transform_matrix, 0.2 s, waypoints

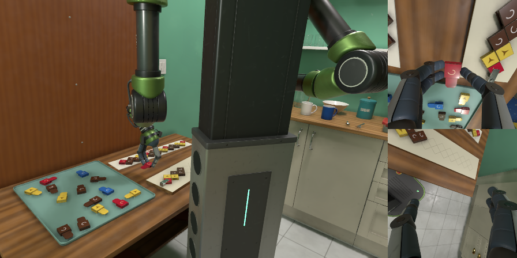R 202 -179 244, 56 0 -83, 72 -49 48, 126, tips 0 -75 146, 12 74 147, -12 74 147. L 345 182 72, 0 1 -100, -78 -63 -1, 28, tips 0 23 146, 12 -22 147, -12 -22 147. Base. Camera -675 320 570, 90 -30 -31, -30 -95 5
right matrix: 0.408 0.722 0.559 0.202 0.869 -0.494 0.003 -0.179 0.278 0.485 -0.829 0.244; gripper: 0.126; thumb: 0.000 -0.075 0.146; index: 0.012 0.074 0.147; middle: -0.012 0.074 0.147
left matrix: 0.628 -0.778 0.001 0.345 -0.778 -0.628 0.011 0.182 -0.008 -0.008 -1.000 0.072; gripper: 0.028; thumb: 0.000 0.023 0.146; index: 0.012 -0.022 0.147; middle: -0.012 -0.022 0.147
base: 0.000 0.000 0.000

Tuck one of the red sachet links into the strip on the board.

right matrix: 0.408 0.722 0.559 0.202 0.869 -0.495 0.004 -0.178 0.279 0.484 -0.829 0.244
left matrix: 0.413 -0.911 -0.001 0.341 -0.911 -0.413 0.003 0.112 -0.003 -0.001 -1.000 0.071; gripper: 0.014; thumb: 0.000 0.019 0.144; index: 0.012 -0.019 0.146; middle: -0.012 -0.019 0.146
